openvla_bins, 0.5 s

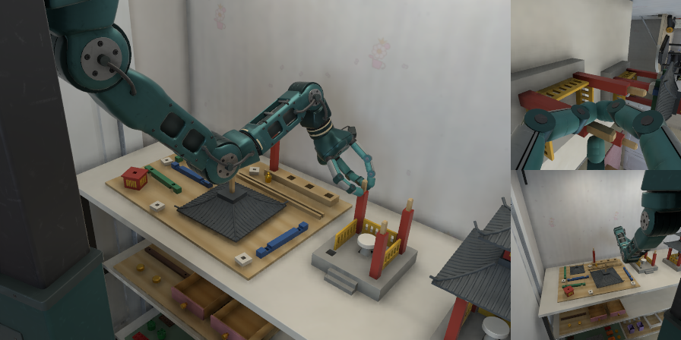R 252 31 1118, 63 75 -20, 4 -29 -96, 16, tips 0 -6 151, 5 3 152, -32 18 152. Base. Camera 732, 2 -87 -50

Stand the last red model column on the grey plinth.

114 90 126 129 107 117 50 128 128 128 128 128 128 128 128 128 128 128 128
